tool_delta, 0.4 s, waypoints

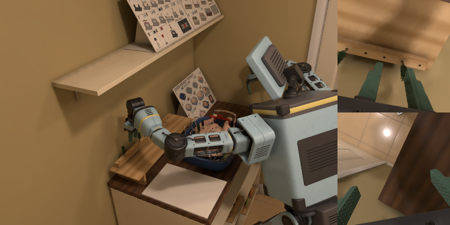R 534 871 1764, 19 96 -22, -98 16 -15, 110. L -245 866 1287, -19 97 12, -48 1 -88, 34. Base. Camera 1097, -3 49 87, 100 7 0

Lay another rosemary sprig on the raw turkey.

R500500500 L467531512500500500500 B500500500
